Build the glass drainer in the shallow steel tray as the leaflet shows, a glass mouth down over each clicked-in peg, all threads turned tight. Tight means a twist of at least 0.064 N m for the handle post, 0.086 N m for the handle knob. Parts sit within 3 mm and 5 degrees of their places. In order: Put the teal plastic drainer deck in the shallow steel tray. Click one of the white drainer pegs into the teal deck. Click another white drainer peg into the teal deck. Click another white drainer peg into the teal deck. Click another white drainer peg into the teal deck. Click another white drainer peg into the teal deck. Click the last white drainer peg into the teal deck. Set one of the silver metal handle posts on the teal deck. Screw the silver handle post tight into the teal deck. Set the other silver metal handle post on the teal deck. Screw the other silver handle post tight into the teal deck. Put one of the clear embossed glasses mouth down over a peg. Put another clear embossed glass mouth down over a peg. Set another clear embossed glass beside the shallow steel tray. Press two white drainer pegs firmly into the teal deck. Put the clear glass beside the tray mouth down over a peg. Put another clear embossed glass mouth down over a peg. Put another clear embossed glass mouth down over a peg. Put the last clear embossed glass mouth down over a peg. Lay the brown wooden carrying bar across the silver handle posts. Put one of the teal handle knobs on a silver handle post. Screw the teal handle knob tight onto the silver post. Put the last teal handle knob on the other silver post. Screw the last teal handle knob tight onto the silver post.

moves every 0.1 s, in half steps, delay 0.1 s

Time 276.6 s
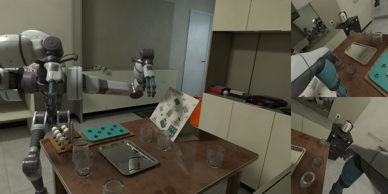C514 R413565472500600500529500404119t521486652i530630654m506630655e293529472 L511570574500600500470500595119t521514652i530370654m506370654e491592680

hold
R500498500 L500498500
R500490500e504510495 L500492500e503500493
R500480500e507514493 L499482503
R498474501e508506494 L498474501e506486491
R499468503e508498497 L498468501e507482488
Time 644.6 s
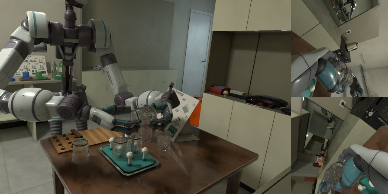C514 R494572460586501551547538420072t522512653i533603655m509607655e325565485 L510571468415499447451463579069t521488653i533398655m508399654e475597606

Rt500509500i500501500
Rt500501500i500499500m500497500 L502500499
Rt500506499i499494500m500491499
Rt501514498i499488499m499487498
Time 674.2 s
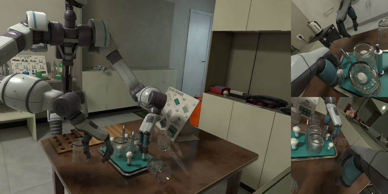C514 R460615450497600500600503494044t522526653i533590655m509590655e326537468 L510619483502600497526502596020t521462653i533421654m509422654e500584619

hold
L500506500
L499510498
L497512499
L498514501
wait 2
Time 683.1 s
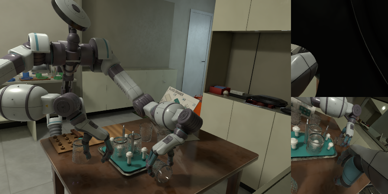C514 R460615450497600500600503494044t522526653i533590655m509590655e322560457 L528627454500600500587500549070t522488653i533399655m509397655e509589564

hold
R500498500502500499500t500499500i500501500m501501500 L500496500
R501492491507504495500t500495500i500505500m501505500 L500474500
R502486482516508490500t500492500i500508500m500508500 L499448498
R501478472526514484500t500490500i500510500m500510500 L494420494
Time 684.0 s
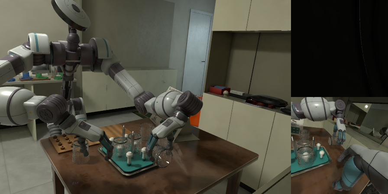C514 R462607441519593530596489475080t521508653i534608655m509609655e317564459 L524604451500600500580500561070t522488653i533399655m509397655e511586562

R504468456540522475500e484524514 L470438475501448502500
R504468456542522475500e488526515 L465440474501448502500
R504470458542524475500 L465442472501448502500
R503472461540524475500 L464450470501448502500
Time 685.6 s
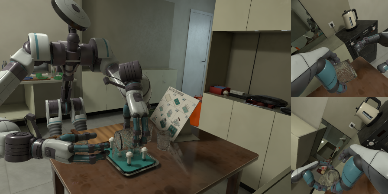C514 R471580414585500553553500415092t521501653i534614655m509614655e318590473 L495578429496600497449500586070t522488653i533399655m509397655e502585551

hold
R500502500
hold
L498498501
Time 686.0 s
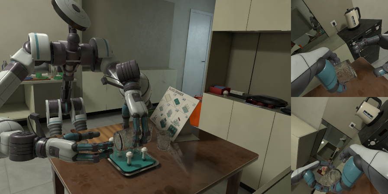C514 R472580414585500553553500415092t521501653i534614655m509614655e319590473 L495578429496600497447500585070t521489653i533399655m509397655e502584551

hold
hold
hold
L498498501
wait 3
R512508511501500497500
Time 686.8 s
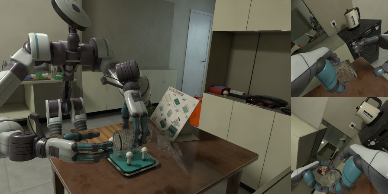C514 R472580414585500553553500415092t521501653i534614655m509614655e319590473 L495578429496600497447500585070t521489653i533399655m509397655e502584551

R526518520504502494500
R535520528504502494500
R536514530504500494500
R537506527
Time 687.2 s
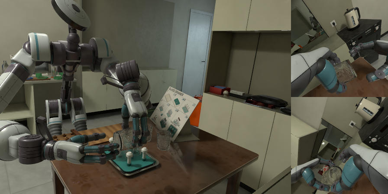C514 R478583419585495553553500415092t521501653i534614655m509614655e324596477 L495578429496600497447500585070t521489653i533399655m509397655e502584551

R536502523
R531496521
R525498517
R514498510
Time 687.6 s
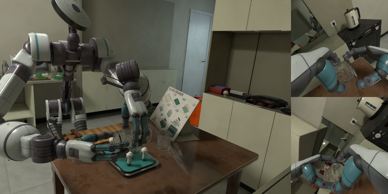C514 R485583423585494552553500415092t521501653i534614655m509614655e329597477 L495578429496600497447500585070t521489653i533399655m509397655e502584551

hold
hold
Rt500502500m500498500
R500500500t500506500i500497500m500495500
Rt500509500i500493500m500492500
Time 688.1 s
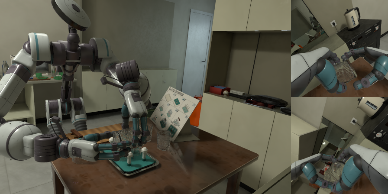C514 R486583424585494552553500415089t521503653i534613655m509612655e329597477 L494578429496600497447500585070t521489653i533399655m509397655e502584551

Rt500511500i500490500m500490500
Rt500511500i500490500m500489500
Rt500511500i500490500m500489500
Rt500498500i500490500m500495500
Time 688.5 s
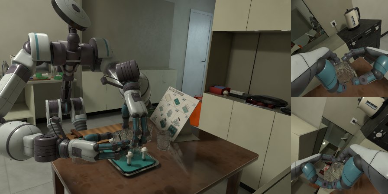C514 R486583424585494552553500415066t521514653i534601655m509601655e329597477 L495578429496600497447500585070t521489653i533399655m509397655e502584551

Rt500506500i500500499m500497499
Rt501517499i499498499m500493498 Lt502475497i499511499
Rt502526497i499495499m500490497
Ri499492500
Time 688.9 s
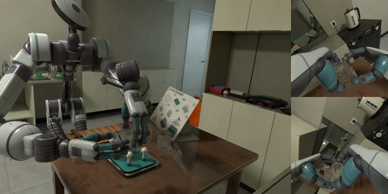C514 R486583424585494553553500415064t522516653i533600654m509601655e329597477 L495578429496600497447500585070t521488653i533399655m509397655e502584551

Rt501525496i499489499m499485497
Ri499488499
hold
Rm500485497
L501500502t501482499i500509500m500510499
Lt500494500i500503500m500503500
L500498500t500501500i499500500m500499500
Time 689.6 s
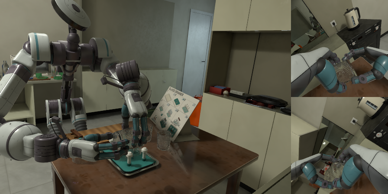C514 R486583424585494553553500415063t522516653i533599655m509600655e329597477 L495578429496600497447500585071t521489653i534398655m509396655e502584551

Li500499500
Li500499500
Lt500501500i500499500m500499500
Lt500503500i500497500m500497500
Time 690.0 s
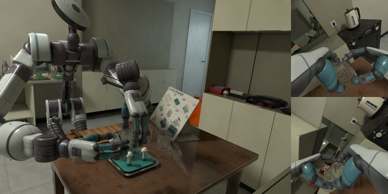C514 R486583424585494553553500415063t522516653i533599655m509600655e329597477 L495578429496600497447500585075t521491653i534397655m509395655e502584551

Lt500506500i500492500m500493500
Lt500508500i500490500m500491500
Lt500509500i500489500m500490500
Lt500508500i500491500m500492500
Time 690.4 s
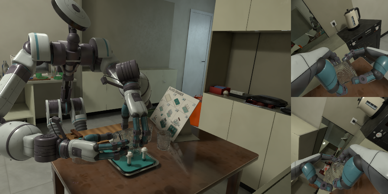C514 R486583424585495552553500415063t521516653i533599655m509600655e329597477 L495578429496600497447500585093t521499653i534386655m509385655e502584551

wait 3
Lt501499500
hold
hold
L501498502
hold
L500496500
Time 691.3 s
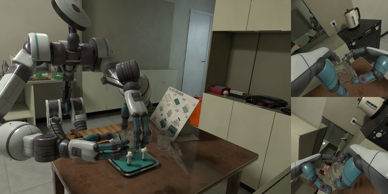C514 R486583424585495552553500415063t521516653i533599655m509600655e329597477 L495578429496600497447500585102t522503653i534381655m509381655e502584551

R497498499 L500494500
R480500490e483498500 L500474500
R462502484498500501500e472494499 L503452503
R466500495487496507500 L517430513
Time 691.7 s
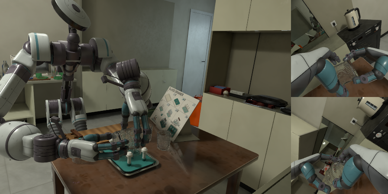C514 R483584423585495552552500415063t521516653i533599655m509600655e326596477 L495574429496600497447500585102t522503653i534381655m509381655e503581550

R486494514477490514500 L536426523
R506494534468484522500 L561448540
R516496545461482529500 L582474552
R518494551458482530500 L590492557
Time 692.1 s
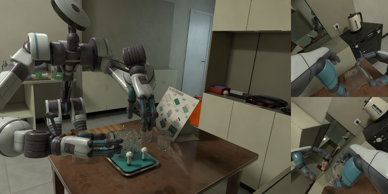C514 R480584427580515558560492420063t521516653i533599655m509600655e322585469 L504562435496600497447500585102t522503653i534381655m509381655e510576553

R517492553456480531500e496402446 L588498558
R518494557456480531500 L579500555
R518492557458480530500 L570498547
R519494559458480530500 L553500534e527498535
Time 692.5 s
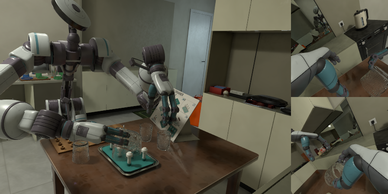C514 R484585439564550558573483434063t521516653i533599655m509600655e322566459 L523561447496600497447500585102t522503653i534381655m509381655e518577564

R520494557458482530500 L535500521e519496525
R521494558456482531500 L517500511
R519494561456480531500
R519496561458480532500
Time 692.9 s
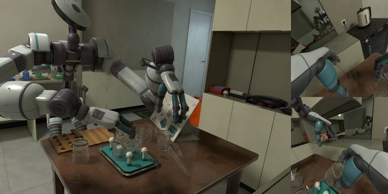C514 R488585451542579544585483450063t521516653i533599655m509600655e330550453 L529561451495600497447500585102t522503653i534381655m509381655e520577567

R521498560458480532500e560436483
R522496562458480530500e569436486
R521498560458480530500e573440491
R517500549459482527500e575446497
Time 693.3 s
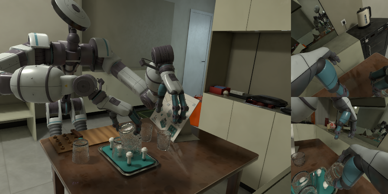C514 R491586463517596521594490467063t521516653i533599655m509600655e344537450 L529561451496600498447500585102t522503653i534381655m509381655e520577567

R513504538463484526500e570452501 L500498500
R509520531476490517500e547476502
R508536529490496508500
R504544518
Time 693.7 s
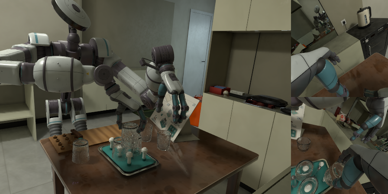C514 R493590470501600500597499478063t521516653i533599655m509600655e355532451 L529561451496600497447500585102t522503653i534381655m509381655e520577567

R503538508
R501524502
hold
hold
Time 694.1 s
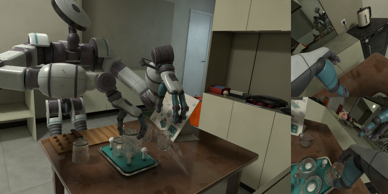C514 R494597471500600500597500478063t521516653i533599655m509600655e356536451 L529561451496600498447500585102t522503653i534381655m509381655e520577567

hold
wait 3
R498496501
L500498500
hold
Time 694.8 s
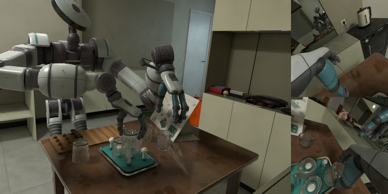C514 R493596471500600500598500478063t521516653i533599655m509600655e356535451 L529561451496600497447500585102t522503653i534381655m509381655e520577567

L499500498
hold
R502512499503500501500 L500500500
R504534499505500502500
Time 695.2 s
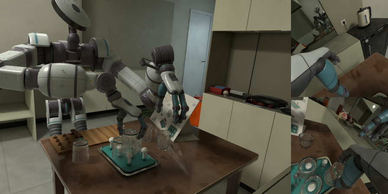C514 R493596471500600500598500478063t521516653i533599655m509600655e356536451 L529561451496600497447500585102t522503653i534381655m509381655e520577567

R504554499505500502500e508524504
R502566499e504528505
R500562500
R500548500
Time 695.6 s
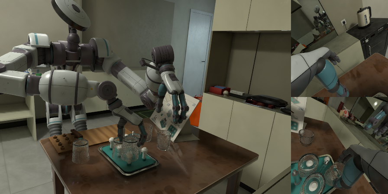C514 R494609471499600503598502478063t521516653i533599655m509600655e357542452 L529561451496600497447500585102t522503653i534381655m509381655e520577567

R498532501500500500500
hold
hold
R500498500
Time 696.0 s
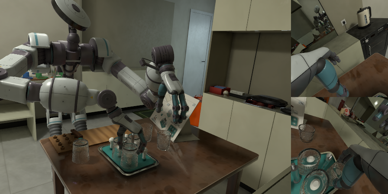C514 R494614471499600503598502478063t521516653i533599655m509600655e357545453 L529561451496600497447500585102t522503653i534381655m509381655e520577567

hold
R500500500
R500504500
R500506500
R500506500
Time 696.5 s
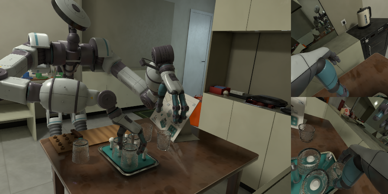C514 R494615471499600503598502478063t521516653i533599655m509600655e357545453 L529561451496600497447500585102t522503653i534381655m509381655e520577567

R500506500
R498510501
R500512500
R500500500
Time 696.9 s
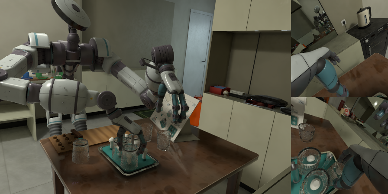C514 R494616471499600503598501478063t521516653i533599655m509600654e357546453 L529561451496600497447500585102t522503653i534381655m509381655e520577567

hold
hold
hold
hold
hold
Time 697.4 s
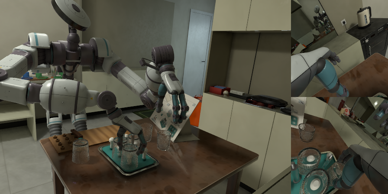C514 R494615471499600503598502478063t521516653i533599655m509600654e357546453 L529561451496600497447500585102t522503653i534381655m509381655e520577567

Rt500514499i499495500m500492499 L499476503
Rt500501500i500499500m500499500 L499454509
R500498500t500499500i500501500m500501500 L495446527500502500500
L490456550
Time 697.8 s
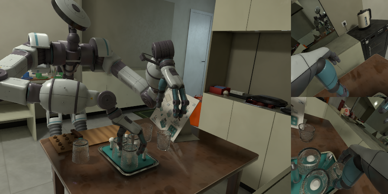C514 R494615471499600503598502478066t521514653i534600655m509601655e357546453 L529554453496600497448500585102t522503653i534381655m509381655e521574566

R500498500t500500499i500501500m500501500 L488456574502504499500
Rt500499500i500501500m500501500 L485456590501506497500e539488556
Rt500496500i500505500m500505500 L485458601501506497500e562466586
R500494500t500492500i500509500m500508500 L489464606502506499500e575446609
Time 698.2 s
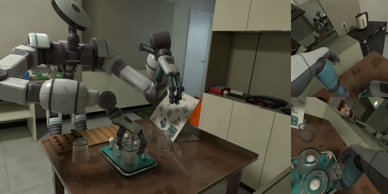C514 R494615471499600503598502478070t521512653i534602655m509603655e357546453 L526545471498600497451501587102t522503653i534381655m509381655e530571578

R500474500t500494500m500506500 L499480606503506501500e574438631
R500452500t500497500i500504500 L510504605503508501500e557456637
R500436500 L523536596503508501500e532494631
R500434500 L531564582503508501500e511520621
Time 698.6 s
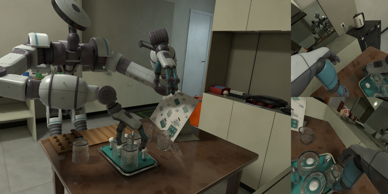C514 R494606471499600503598502478082t521506653i534609655m509609655e357541452 L528546493499600498455501589102t522503653i534381655m509381655e542563605

R502440499 L529580570503506501500e501528616
R501454502 L525588563503504501500
R500474500 L519594559502504499500
L517592555
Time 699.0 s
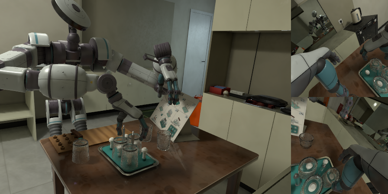C514 R494596471499600503598502478082t521506653i534609655m509609655e356536451 L533564507499600499459500591102t522503653i534381655m509381655e541568630

R500500500 L514594552500502500500
L512596553500504500500
L512596553
L512594551502502499500
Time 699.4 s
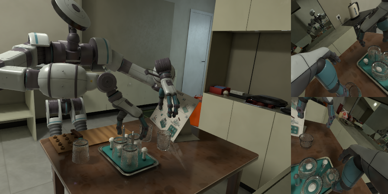C514 R494596471499600503598502478082t521506653i534609655m509609655e356536451 L537585519500600499461500592102t522503653i534381655m509381655e538569652

L509584543502502499500e479502567
L508574535e479506554
L505560521
L503546509
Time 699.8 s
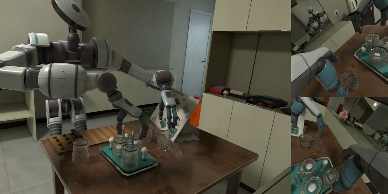C514 R494596471499600503598502478082t521506653i534609655m509609655e357536451 L538601526500600500462500592102t522503653i534381655m509381655e534570664

L501526502
hold
hold
hold
hold
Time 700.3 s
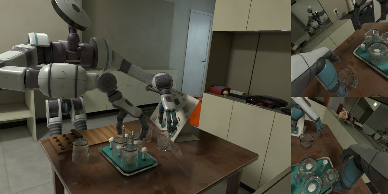C514 R494596471499600503598502478082t521506653i534609655m509609655e357536451 L538604526500600500462500592102t522503653i534381655m509381655e533570665

L499526498
L499550498499502498500
L498560501
L498554501
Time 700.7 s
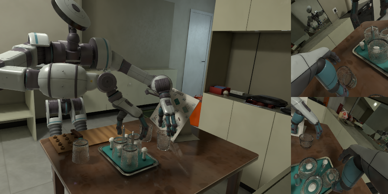C514 R494596471499600503598502478082t521506653i534609655m509609655e357536451 L538613526500600500462500593102t522503653i534381655m509381655e531574665

L500548500
L500540500
L500524500
hold
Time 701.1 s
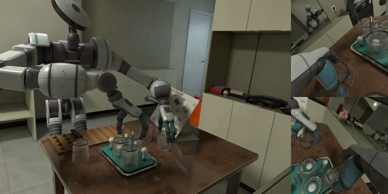C514 R494596471499600503598502478082t521506653i534609655m509609655e357536451 L538621526500600500462500593102t522503653i534381655m509381655e529577666

hold
Lt500498500m500501500
Lt500495500i500503500m500504500
Lt500492500i500507500m500508500
Lt500490500i500510500m500510500
